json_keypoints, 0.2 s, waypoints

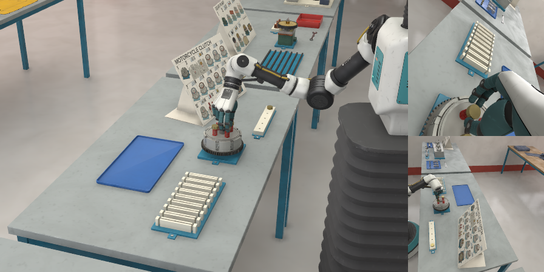R 498 -291 128, 0 -2 -100, 38 92 -1, 24, tips 15 27 124, 24 66 125, 6 67 125, -10 42 59, -21 41 54. Base. Camera 482 1543 1054, 5 -88 -47, -100 -6 1
{"arm": {"points": [497.8, -288.7, 247.9, 489.4, -311.1, 128.2, 506.2, -270.1, 127.6], "thumb": [15.4, 27.1, 124.2], "index": [23.8, 66.1, 125.1], "middle": [6.3, 66.6, 124.8], "ring": [-10.0, 41.6, 59.5], "little": [-21.4, 40.7, 53.8]}, "base": [0.0, 0.0, 0.000]}

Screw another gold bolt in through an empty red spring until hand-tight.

{"arm": {"points": [498.2, -290.6, 249.9, 499.1, -312.4, 129.8, 497.4, -268.1, 130.0], "thumb": [15.4, 27.0, 124.2], "index": [23.8, 67.1, 125.1], "middle": [6.3, 66.7, 124.7], "ring": [-10.1, 41.7, 61.8], "little": [-21.4, 40.7, 56.4]}, "base": [-0.1, 0.0, 0.000]}
